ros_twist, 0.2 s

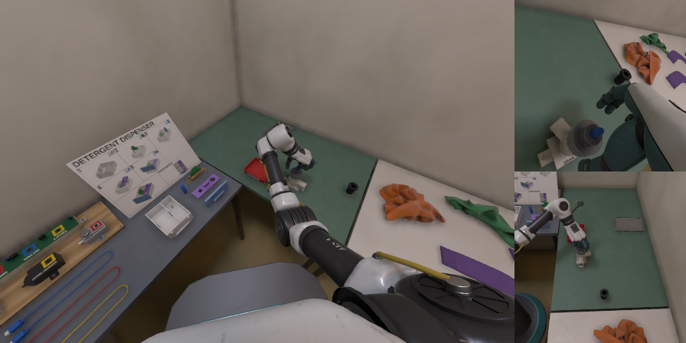R 548 -287 135, 6 0 -100, -12 -99 -1, 76, tips 15 1 124, 24 92 126, 6 92 125, -10 40 66, -21 39 59. Base. Camera 71 -16 719, 63 -11 -77, -17 -98 0

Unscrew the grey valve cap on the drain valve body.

twist: {linear: {x: 0.001, y: 0.001, z: -0.105}, angular: {x: -0.01, y: 0.16, z: -0.44}}
gripper: {position: 0.075}
thumb: {thumb_x: 0.000, thumb_y: 0.000, thumb_z: 0.000}
index: {index_x: 0.000, index_y: 0.000, index_z: 0.000}
middle: {middle_x: 0.000, middle_y: 0.000, middle_z: 0.000}
ring: {ring_x: 0.000, ring_y: 0.000, ring_z: 0.000}
little: {little_x: 0.000, little_y: 0.000, little_z: 0.000}
cmd_vel: {linear: {x: 0.000, y: 0.000}, angular: {z: 0.00}}
